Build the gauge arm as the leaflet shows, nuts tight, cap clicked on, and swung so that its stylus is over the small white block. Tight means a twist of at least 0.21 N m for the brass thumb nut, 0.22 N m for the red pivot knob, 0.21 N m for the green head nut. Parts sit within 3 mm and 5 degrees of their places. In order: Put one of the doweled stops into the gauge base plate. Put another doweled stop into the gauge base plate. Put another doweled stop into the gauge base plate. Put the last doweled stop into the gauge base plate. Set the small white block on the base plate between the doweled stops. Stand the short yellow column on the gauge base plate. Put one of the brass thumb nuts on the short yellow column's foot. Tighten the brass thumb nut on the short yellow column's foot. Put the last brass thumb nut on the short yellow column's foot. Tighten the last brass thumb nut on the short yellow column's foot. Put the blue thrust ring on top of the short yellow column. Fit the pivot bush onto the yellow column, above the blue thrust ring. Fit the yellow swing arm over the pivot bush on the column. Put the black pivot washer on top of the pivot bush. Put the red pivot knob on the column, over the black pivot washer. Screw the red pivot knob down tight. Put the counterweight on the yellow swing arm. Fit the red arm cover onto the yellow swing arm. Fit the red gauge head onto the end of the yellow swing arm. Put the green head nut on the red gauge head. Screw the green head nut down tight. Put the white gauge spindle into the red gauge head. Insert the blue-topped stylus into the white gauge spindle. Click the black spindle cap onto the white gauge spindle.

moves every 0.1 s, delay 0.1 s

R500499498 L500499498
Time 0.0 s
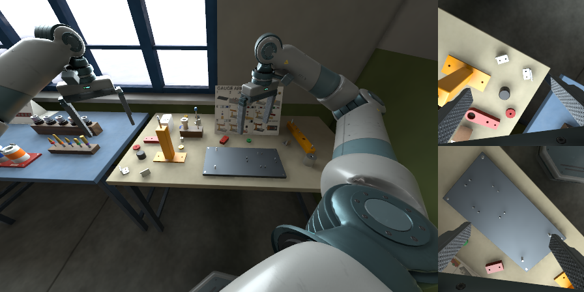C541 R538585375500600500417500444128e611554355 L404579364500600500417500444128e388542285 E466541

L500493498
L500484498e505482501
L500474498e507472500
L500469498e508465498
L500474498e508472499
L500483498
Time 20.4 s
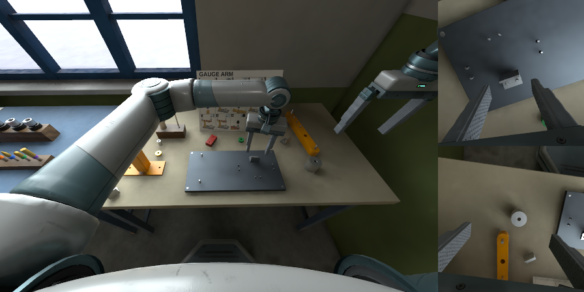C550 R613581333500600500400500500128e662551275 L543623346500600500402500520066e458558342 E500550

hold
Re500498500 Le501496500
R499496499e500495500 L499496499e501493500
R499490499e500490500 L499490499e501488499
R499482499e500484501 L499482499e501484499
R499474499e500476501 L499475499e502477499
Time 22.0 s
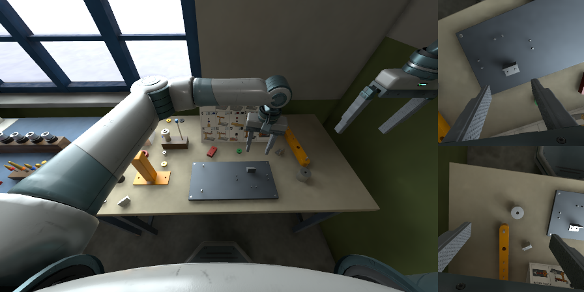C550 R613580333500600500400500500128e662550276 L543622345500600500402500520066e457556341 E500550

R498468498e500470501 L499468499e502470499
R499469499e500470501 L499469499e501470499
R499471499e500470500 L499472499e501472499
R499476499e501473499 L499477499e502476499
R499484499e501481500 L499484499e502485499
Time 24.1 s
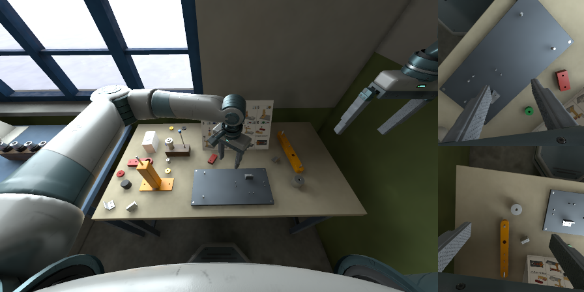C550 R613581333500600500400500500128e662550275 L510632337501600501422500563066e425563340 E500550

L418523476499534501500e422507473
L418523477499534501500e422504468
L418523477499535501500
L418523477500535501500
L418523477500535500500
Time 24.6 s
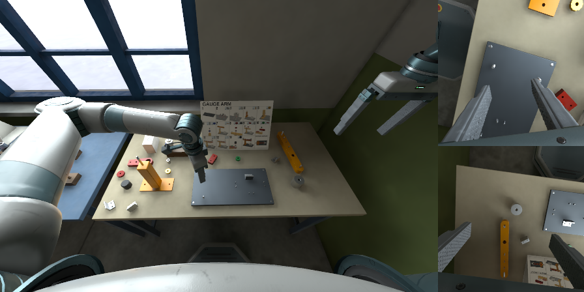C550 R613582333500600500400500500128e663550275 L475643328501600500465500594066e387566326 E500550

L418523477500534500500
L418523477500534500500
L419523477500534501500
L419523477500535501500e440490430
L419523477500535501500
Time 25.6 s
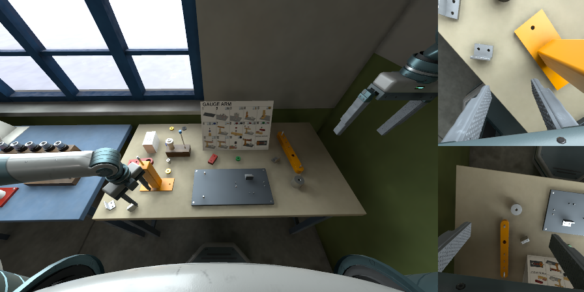C550 R613582334500600500400500500128e663551275 L414662312501600499552500586066e344562275 E500550

L460511489501518501500
L477506493
hold
hold
hold
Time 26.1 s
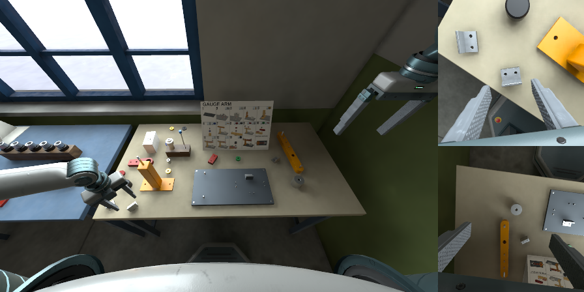C550 R613582334500600500400500500128e663551275 L399666307500600500571500571066e339560260 E500550

L500499499
hold
hold
hold
L501499500
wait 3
L500505499
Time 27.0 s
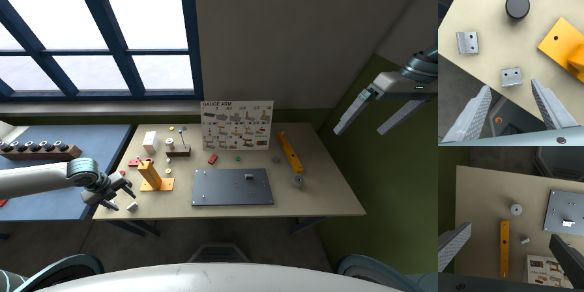C550 R613582334500600500400500500128e663551275 L399666307500600500571500571066e339560260 E500550

L501512499
L501522499
L501530500
L501534499e507512519
L500534500500499500500e507511519
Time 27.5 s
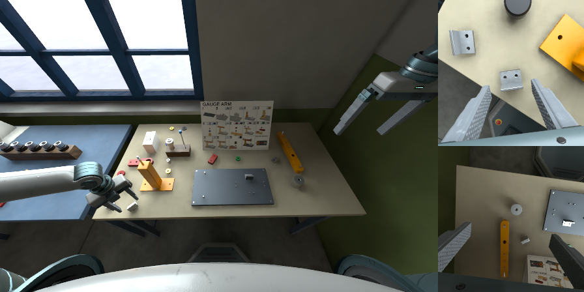C550 R613582334500600500400500500128e663551275 L399675308500600500571500571066e341563264 E500550

L500529499
L500522499
L500514498
hold
L500502499
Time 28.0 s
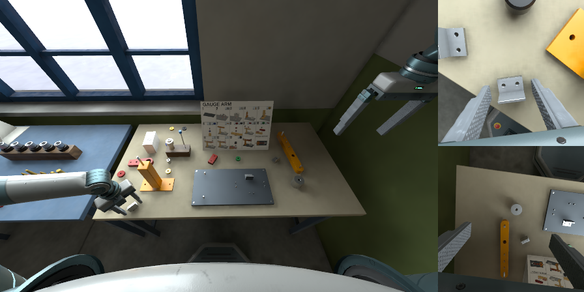C550 R613582334500600500400500500128e663551275 L399684307500600500570500571066e342566269 E500550

hold
hold
L500499500500500500460
L500499500500500500460
L500499499500500500460
L500499499500500500490
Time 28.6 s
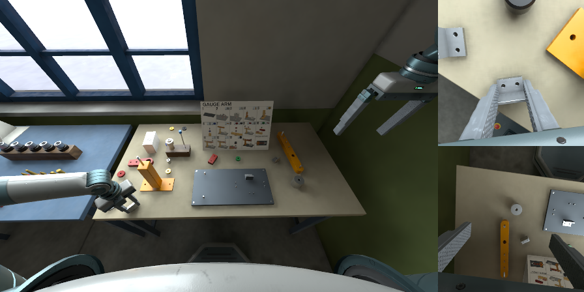C550 R613582334500600500400500500128e663551275 L399684308500600500570500571040e342567269 E500550

L500495499500500500490
L500488499500500500490
L508478501500497500500
L522467502500491500500
L540461504500482500500
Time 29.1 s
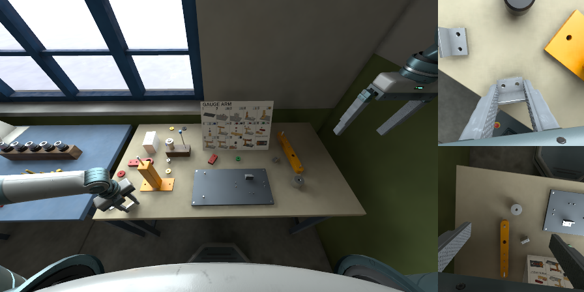C550 R613582334500600500400500500128e663551275 L401679308500600500568500573040e342565268 E500550

L557460506500473500500
L569462507500467500500e523506554
L575465508500464500500
L577466508500463500500
L577466508500462500500
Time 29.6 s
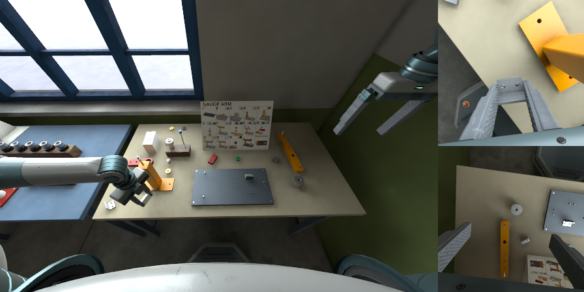C550 R613582334500600500400500500128e663551275 L423665311500600500536500593040e348567282 E500550

L578468508500462499500
L579470508500462499500e560512570
L580475508500462499500e567513568
L581480509500462500500e574515565
L582486509500462500500e578519558
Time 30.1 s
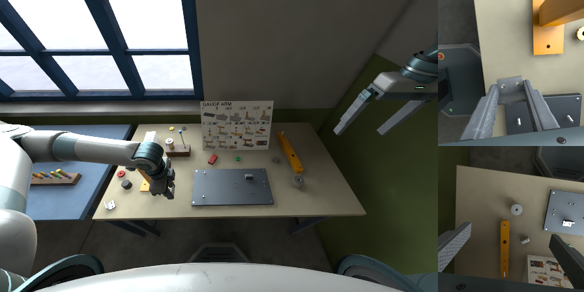C550 R613582334500600500400500500128e663550275 L455654315500600500485500599040e368572310 E500550

L583491509500461500500e582520551
L583497508500461499500e584522542
L583503508500462499500
L583509508500462499500
L582514508500462499500
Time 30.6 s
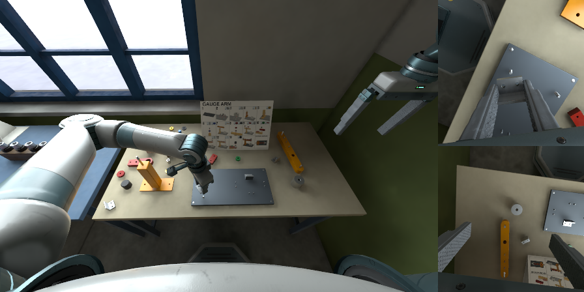C550 R613582333500600500400500500128e663550275 L491652319499600499433500574040e407582332 E500550

L581518508501462499500
L580521508501462499500
L579523508501462499500
L579524509501462499500e576527493
L575526509501464499500e572524489
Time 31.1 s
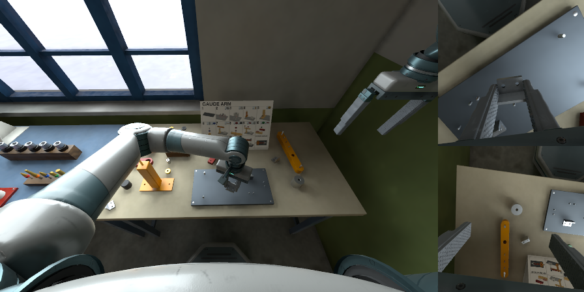C550 R613582333500600500400500500128e662550275 L523661323499600499405500531040e439594334 E500550

L569527508501467499500
L553528506502475499500
L532526504502484499500
L514521502
hold
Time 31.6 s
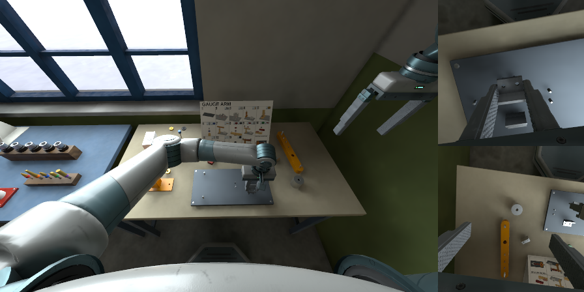C550 R613582333500600500400500500128e662550275 L543671325499600500400499499040e457601329 E500550

hold
hold
hold
hold
hold
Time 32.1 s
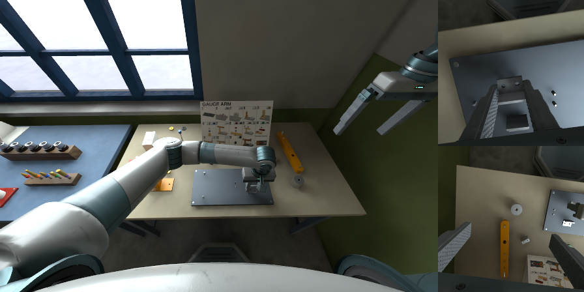C550 R613582333500600500400500500128e662550275 L543673325500600500400500498040e458603328 E500550

hold
L497499499
hold
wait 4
L499500499
L499502499
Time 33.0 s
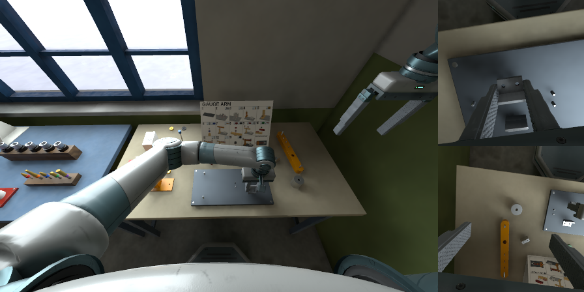C550 R613582333500600500400500500128e662550275 L543673325500600500400500498040e458603328 E500550

L499504499
L499505500
L500506500
L500506499
L500507499
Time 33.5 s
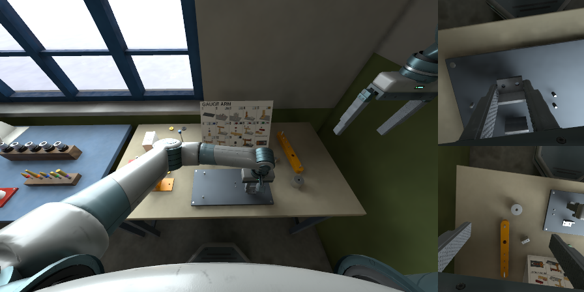C550 R613582333500600500400500500128e662550275 L543676326500600500400500498040e458604328 E500550

L499506499
L499507499
L499507499
L499507499
L499505499
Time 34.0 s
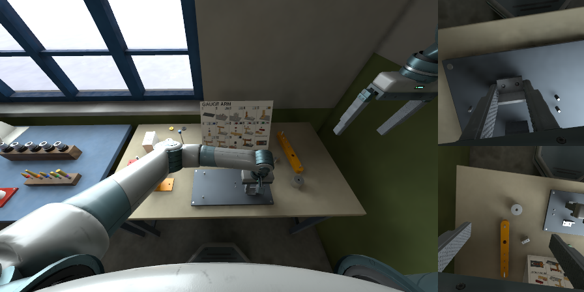C550 R613582333500600500400500500128e662550275 L543679325500600500400500498040e458606327 E500550

L499504499
hold
hold
L499500499500500500516
hold
